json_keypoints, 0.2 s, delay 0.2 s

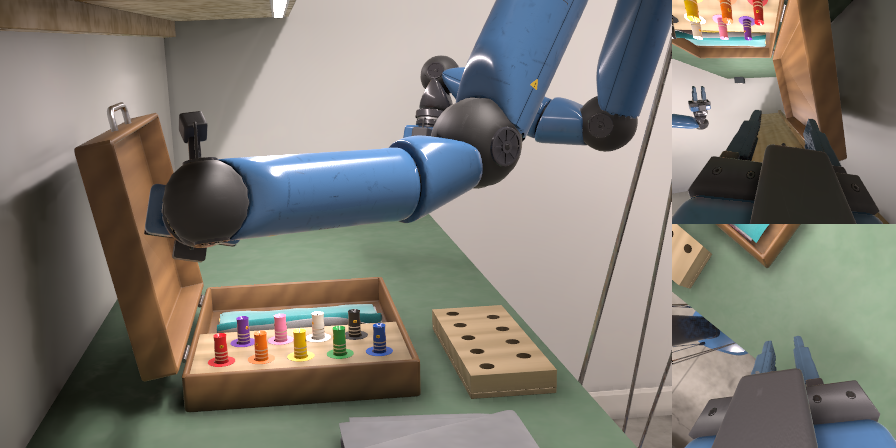R 483 -138 164, 2 34 -94, 100 -7 0, 29. L 453 533 249, 71 -64 -29, 71 67 23, 62. Base. Camera -181 1215 449, 52 -82 -22, -85 -53 -4
{"right": {"points": [480.1, -178.3, 277.2, 458.8, -136.1, 164.2, 507.3, -139.7, 164.2]}, "left": {"points": [368.6, 609.8, 283.9, 482.5, 560.1, 258.4, 424.4, 504.9, 239.4]}, "base": [0.0, 0.0, 0.000]}

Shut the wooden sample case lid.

{"right": {"points": [480.1, -178.3, 277.2, 458.8, -136.1, 164.2, 507.4, -139.7, 164.2]}, "left": {"points": [366.4, 631.8, 297.9, 487.7, 597.5, 279.6, 437.5, 528.6, 275.2]}}
